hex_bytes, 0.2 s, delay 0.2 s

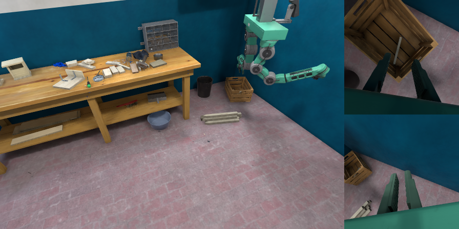R 1297 873 1530, 42 64 64, 84 -1 -54, 15. L 907 1193 2295, 26 95 15, 50 0 -87, 46. Base. Camera 1604, -3 64 77, 100 5 0

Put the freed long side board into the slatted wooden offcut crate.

done
